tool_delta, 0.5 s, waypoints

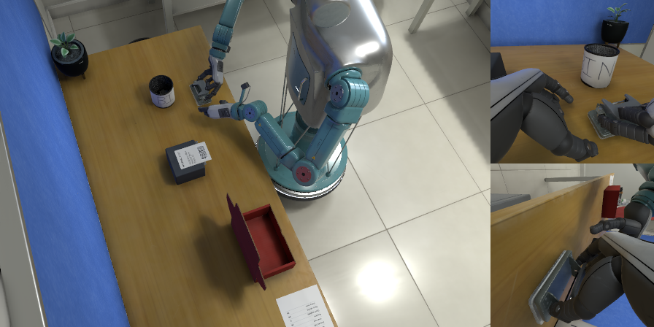R -74 1572 1055, -66 70 -29, 42 2 -91, 44, tips 14 9 124, 12 89 124, 7 46 59. L -38 1550 968, -30 71 64, 92 2 40, 48, tips 15 -4 124, 16 -90 125, 6 -44 74. Base. Camera 1600, 5 90 42, 100 -6 0

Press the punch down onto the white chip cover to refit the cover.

R513494515505504497481t507560477i511438477m500498505 L499496501500500500499t500500500i500500500m500500499 B500500500
